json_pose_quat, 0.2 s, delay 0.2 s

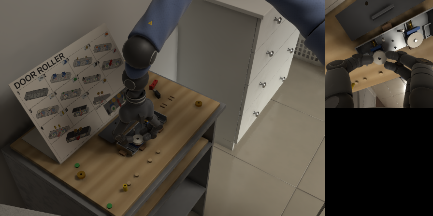R 491 -678 51, 2 -1 -100, -97 23 -2, 27, tips 0 -25 159, 15 25 160, -15 24 160. Base. Camera 956 55 1023, -44 -57 -69, -79 61 0
{"arm": {"position": [0.491, -0.678, 0.051], "rotation": [0.005, -0.622, 0.783, -0.012], "gripper": 0.027, "thumb": [0.000, -0.025, 0.159], "index": [0.015, 0.025, 0.160], "middle": [-0.015, 0.024, 0.160]}, "base": [0.000, 0.000, 0.000]}

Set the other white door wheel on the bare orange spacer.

{"arm": {"position": [0.490, -0.679, 0.041], "rotation": [0.006, -0.622, 0.783, -0.009], "gripper": 0.012, "thumb": [0.000, -0.020, 0.157], "index": [0.015, 0.021, 0.159], "middle": [-0.015, 0.020, 0.159]}}
